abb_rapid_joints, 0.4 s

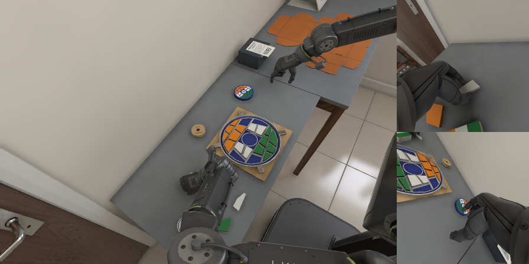R joints 108 83 -125 116 80 -37 7, 463 -329 115, 0 0 -100, 88 48 0, 37, tips 12 5 105, 13 73 105, 5 37 62, -8 34 55, -18 33 50. L joints 87 34 -124 103 35 -72 152, 550 172 14, 27 -21 -94, -62 -79 0, 15, tips 13 -19 104, 13 -56 105, 5 -36 60, -8 -34 53, -18 -33 48. Torso joints 672. Base. Camera 301 350 757, 39 -40 -83, -81 -58 -9
T_ROB_R: MoveAbsJ [108.1,83.4,-124.6,116.0,80.3,-37.2,6.6], vmax, fine, tool0;
T_ROB_R: g_MoveTo 37.1;
T_ROB_R: Set_thumb [12.4,5.2,104.7];
T_ROB_R: Set_index [12.8,72.7,105.5];
T_ROB_R: Set_middle [5.3,37.0,61.9];
T_ROB_R: Set_ring [-8.0,33.6,55.2];
T_ROB_R: Set_little [-18.2,32.8,49.5];
T_ROB_L: MoveAbsJ [87.3,34.0,-124.1,103.3,35.1,-71.8,152.1], vmax, fine, tool0;
T_ROB_L: g_MoveTo 14.8;
T_ROB_L: Set_thumb [12.8,-19.1,104.4];
T_ROB_L: Set_index [12.9,-56.5,104.8];
T_ROB_L: Set_middle [5.3,-36.4,59.5];
T_ROB_L: Set_ring [-8.1,-34.4,53.3];
T_ROB_L: Set_little [-18.3,-32.8,48.4];
Set_torso [672.4];
Set_base [0.0,0.0,0.0];

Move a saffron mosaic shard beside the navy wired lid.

T_ROB_R: MoveAbsJ [108.0,83.4,-124.8,116.0,80.0,-36.9,6.7], vmax, fine, tool0;
T_ROB_R: g_MoveTo 36.9;
T_ROB_R: Set_thumb [12.5,5.2,104.7];
T_ROB_R: Set_index [12.8,73.2,105.5];
T_ROB_R: Set_middle [5.2,36.9,61.4];
T_ROB_R: Set_ring [-8.0,33.6,54.6];
T_ROB_R: Set_little [-18.1,32.8,49.6];
T_ROB_L: MoveAbsJ [96.5,39.7,-127.0,113.2,38.9,-70.7,138.9], vmax, fine, tool0;
T_ROB_L: g_MoveTo 27.4;
T_ROB_L: Set_thumb [12.8,-11.1,104.4];
T_ROB_L: Set_index [12.8,-65.5,104.7];
T_ROB_L: Set_middle [5.4,-36.4,61.5];
T_ROB_L: Set_ring [-8.1,-34.4,54.3];
T_ROB_L: Set_little [-18.3,-32.8,49.4];
Set_torso [674.0];
Set_base [-0.1,0.0,0.0];
